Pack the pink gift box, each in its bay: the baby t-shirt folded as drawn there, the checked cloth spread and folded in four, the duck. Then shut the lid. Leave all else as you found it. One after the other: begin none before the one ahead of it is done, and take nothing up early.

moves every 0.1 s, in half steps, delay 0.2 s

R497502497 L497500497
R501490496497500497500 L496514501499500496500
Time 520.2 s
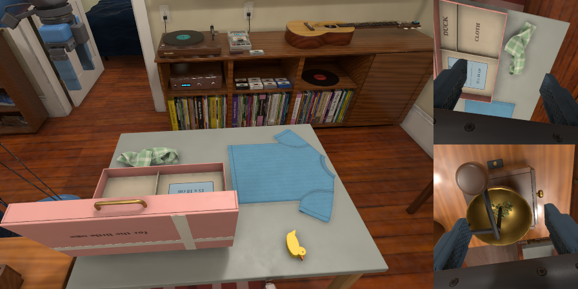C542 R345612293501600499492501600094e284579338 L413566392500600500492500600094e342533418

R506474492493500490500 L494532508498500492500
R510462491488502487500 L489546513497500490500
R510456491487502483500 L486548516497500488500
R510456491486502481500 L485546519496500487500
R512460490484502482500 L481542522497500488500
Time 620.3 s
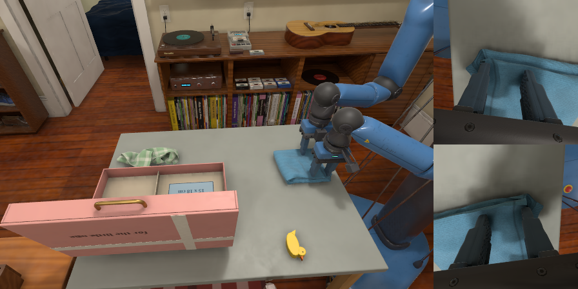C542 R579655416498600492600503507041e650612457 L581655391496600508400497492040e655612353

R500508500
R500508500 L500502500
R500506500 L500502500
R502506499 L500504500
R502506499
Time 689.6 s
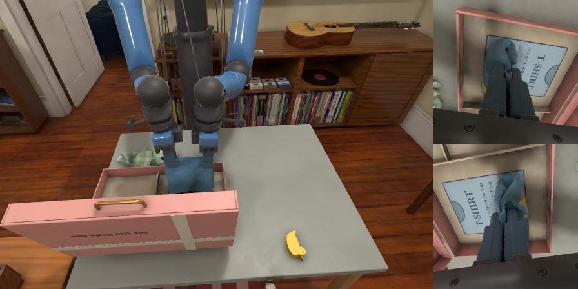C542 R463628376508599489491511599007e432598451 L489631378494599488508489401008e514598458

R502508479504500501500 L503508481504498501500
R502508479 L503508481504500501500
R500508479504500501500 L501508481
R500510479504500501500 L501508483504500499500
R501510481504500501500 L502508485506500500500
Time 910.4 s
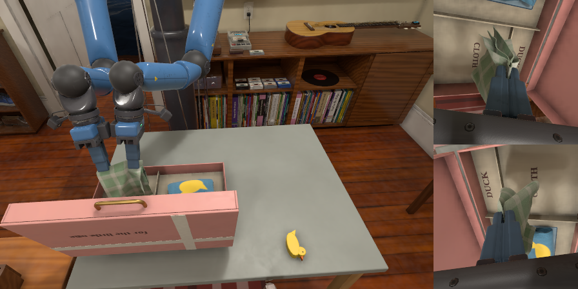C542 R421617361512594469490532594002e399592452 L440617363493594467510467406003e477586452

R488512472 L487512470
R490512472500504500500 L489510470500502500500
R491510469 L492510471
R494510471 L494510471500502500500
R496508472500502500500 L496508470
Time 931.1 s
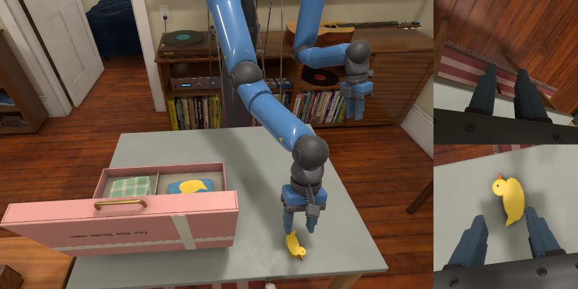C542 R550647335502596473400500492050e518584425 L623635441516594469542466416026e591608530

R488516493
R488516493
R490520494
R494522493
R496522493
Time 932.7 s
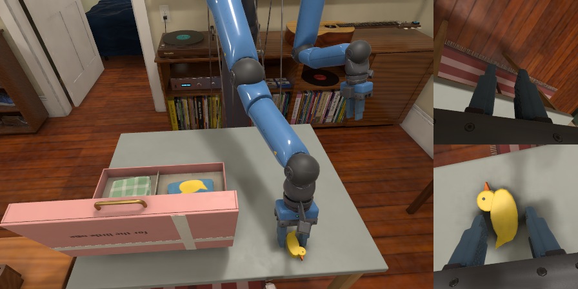C542 R547658332502596473400500492050e518579420 L623635441516594469542466416026e591608530

R500498500500500500497
hold
R500500500500500500497
hold
R501500502500500500497
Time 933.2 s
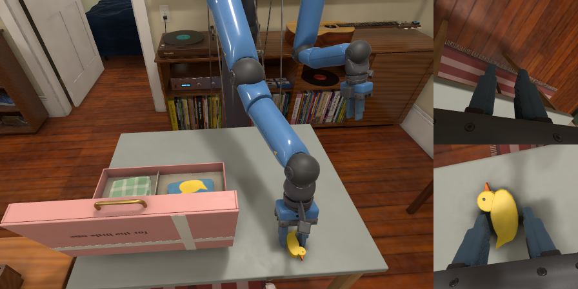C542 R547658332502596473400500492040e518579420 L623635441516594469542466416026e591608530

hold
R500500500500500500497
R500498500
R498498501500500500497
hold
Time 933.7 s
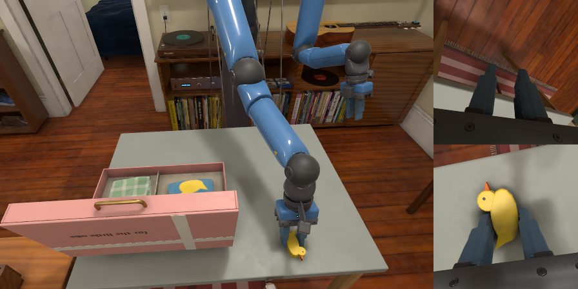C542 R547658332502596473400500492035e518579420 L623635441516594469542466416026e591608530

R500500500500500500497
hold
R500500500500500500497
R500500500500500500497
R500500500500500500497
hold
R500500500500500500497
R500496500
R501480502
R500462506
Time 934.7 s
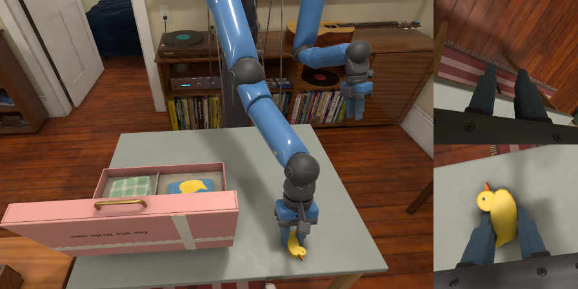C542 R546658332502596473400500492031e518579420 L623635441516594469542466416026e591608530

R497460511498504499500
R496466516498512499500
R495472520498518499500
R494474524496520499500
R492478531496522499500
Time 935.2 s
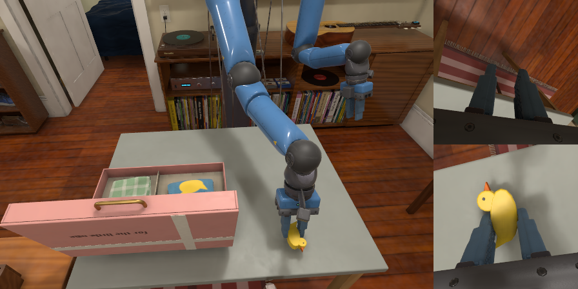C542 R546649334501596471400501498031e516585425 L622635441516594469542466416026e591608530

R489476536496524499500
R487478541498526499500
R485480544498526499500
R485482544496526499500
R485486542496528499500
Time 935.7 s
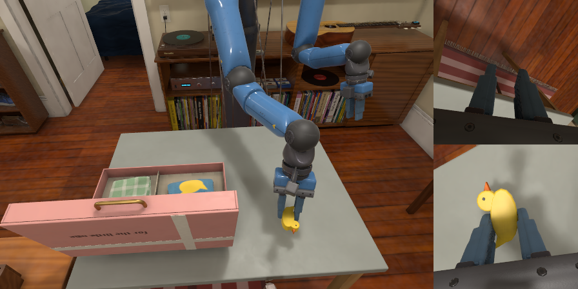C542 R543642344496595468402503520031e514593435 L623635441516594469542466416026e591608530

R484488540496528499500
R483490536495528497500
R481492530497528497500
R482496524497530497500
R480498518497530497500
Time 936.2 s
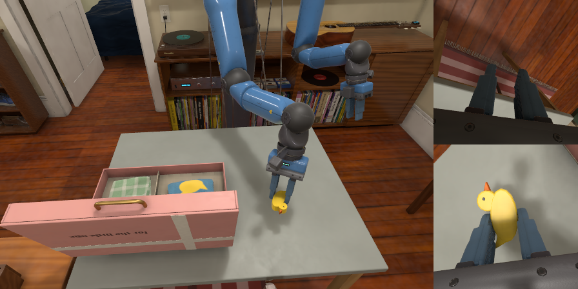C542 R539639355489593466411506545031e512599445 L623635441516594469542466416026e591608530

R478498517496528495500
R473496514496528495500
R469496515496528495500
R466496514496528495500
R466498512496528495500
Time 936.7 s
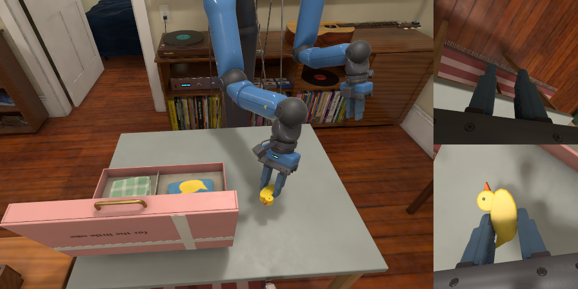C542 R532638360484593466427512567031e509601450 L623635441516594469542466416026e591608530

R463498510496528495500
R461498509498526494500
R459500509499526496500
R458500508497526497500
R458498506496524495500
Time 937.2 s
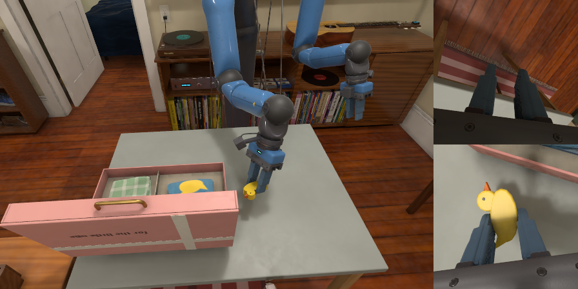C542 R522638363481593469448517584031e506603453 L623635441516594469542466416026e591608530

R458498506496524495500
R459500503497524497500
R459498503497522497500
R461498501499520496500
R461500501499520496500
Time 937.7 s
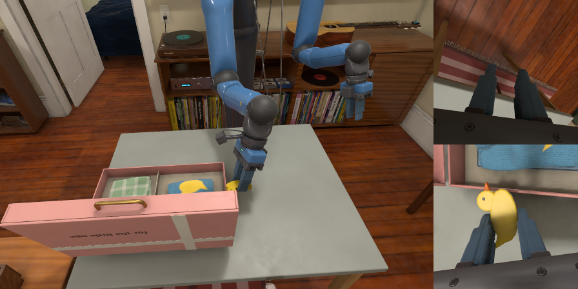C542 R511638364477593471469522593031e503604455 L622635441516594469542466416026e591608530

R463500500497520497500
R466498499497518497500
R481498499
hold
R500500500
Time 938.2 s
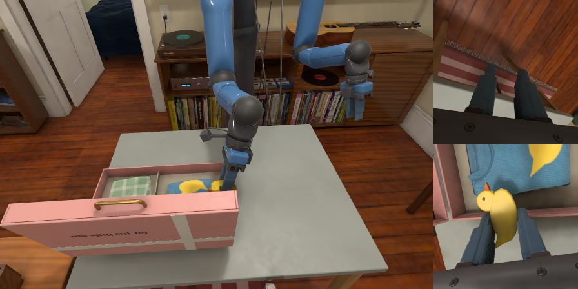C542 R501637364476593473487524596031e500604455 L622635441516594469542466416026e591608530

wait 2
R500498500 B499496500
B496489499
B492480497
B490472496
B488465496
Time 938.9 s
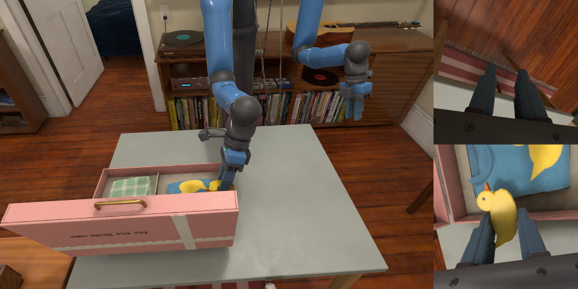C542 R499637364475593473487524596031e498604455 L621635441515594469542466416026e589608530

B486460495
B484456495
B484455495
B484455495
B484455494
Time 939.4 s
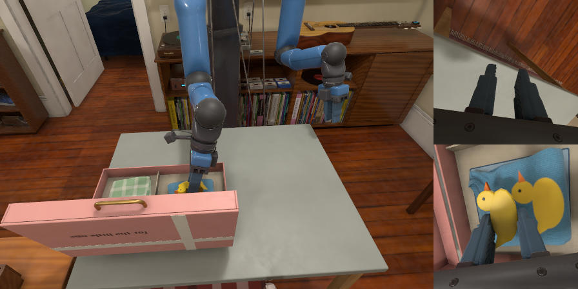C542 R475637362475593474489524596031e476604453 L598635436515594469541466415026e568608526

B484457494
B486461495
B488467496
B490473497
B493481497
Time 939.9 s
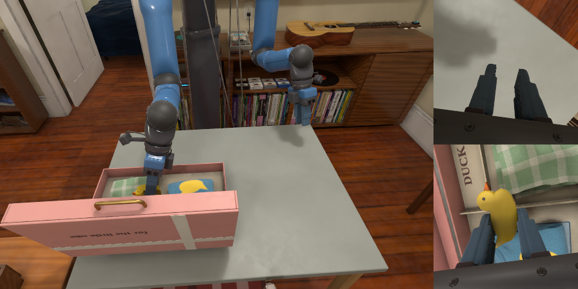C542 R446638360475593474491524597031e449604452 L571635432515594469539466415026e543608523

B496489498
hold
hold
hold
hold
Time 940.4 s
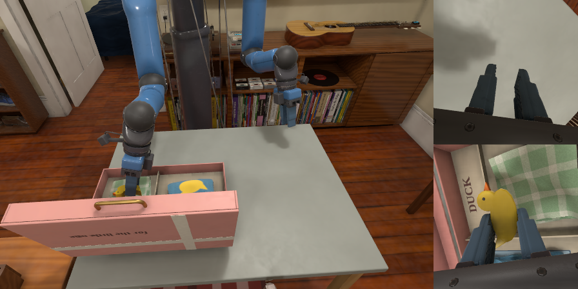C542 R435638360475593474492524597031e439604451 L560634431515594469538465414026e533608522

hold
hold
hold
hold
hold
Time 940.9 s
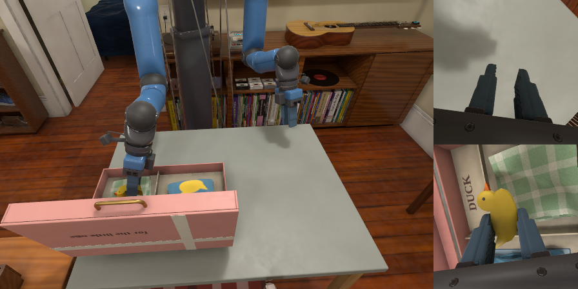C542 R435637360475593474492524597031e439604451 L561635431514594469538466414026e533608522

R497500488502500499500
R491500474504500501500
R486502466504500501500
R486504464504500501500
R488504466504500501500
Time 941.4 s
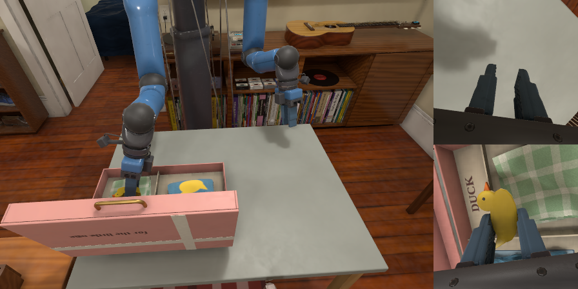C542 R435637357474594476491523597031e439603448 L561635431514594469538466414026e533608522

R491504467506500500500
R489506468506500500500
R489508468504500501500
R490512472504500501500
R491516476506500500500
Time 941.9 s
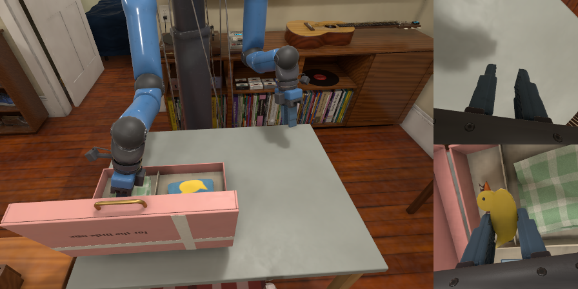C542 R432639349474595480491518598031e439598437 L561635431514594469538466414026e533608522

R492522479508500500500
R493526483506500500500
R494528487506500500500
R497524488504500501500
R498514492
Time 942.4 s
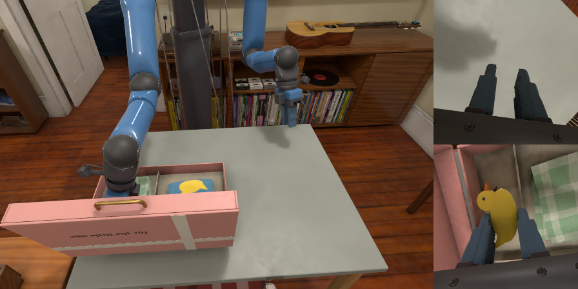C542 R429645341473595487492511599031e438593429 L561635431514594469538466414026e533608522

R499504498500500500500
hold
hold
R501500502
R500502500
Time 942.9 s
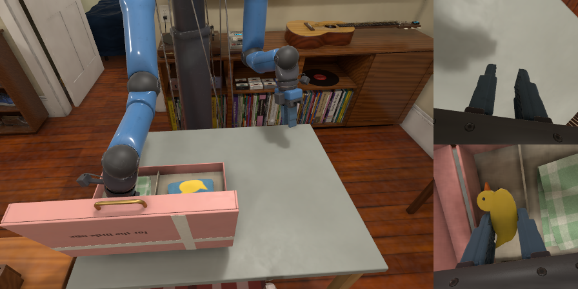C542 R428648340473596489492509599031e438591426 L561635431514594469538466414026e533608522

R499506498
R499508498
R499508498
R499508498
R499508498
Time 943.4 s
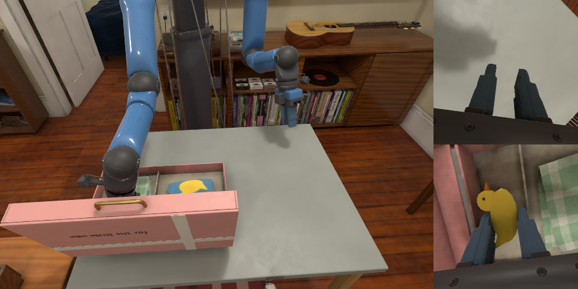C542 R428650339473596489492509599031e438591426 L561635431514594469538466414026e533608522

R500510500
R500510500
R499510498
R501508498
R500510500
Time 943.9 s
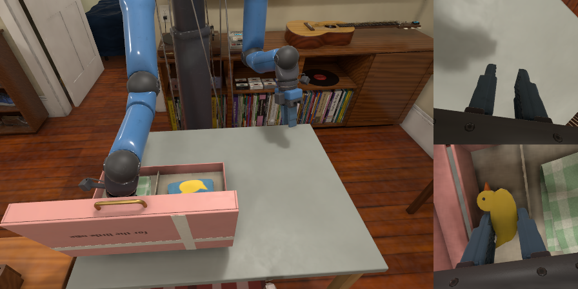C542 R428652339473596489492509599031e438591425 L561635431514594469538466414026e533608522

R501510502
R500508500
R500506500
R500504500
R501504502
